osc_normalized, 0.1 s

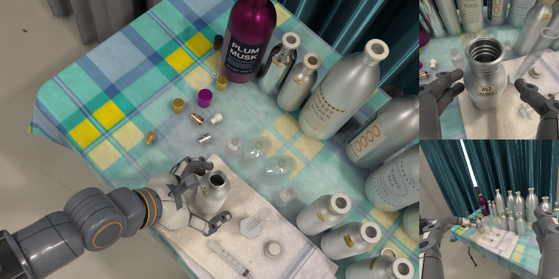R 490 -403 394, 78 63 -7, 60 -77 -21, 126, tips 0 -75 146, 12 74 147, -12 74 147. L 764 21 99, 74 -27 -62, -35 -94 -1, 75, tips 0 47 146, 12 -45 147, -12 -45 147. Camera 575 -61 830, 32 20 -93, 71 -70 10

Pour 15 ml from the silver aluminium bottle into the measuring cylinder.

[0.000, 0.000, 0.000, 0.000, 0.000, 0.000, -1.00, 0.000, 0.000, 0.000, 0.000, 0.000, 0.000, 0.000, 0.000, 0.000, 0.000, 0.000, 0.000, 0.000, 0.000, 0.000, -0.20, 0.000, 0.000, 0.000, 0.000, 0.000, 0.000, 0.000, 0.000, 0.000]
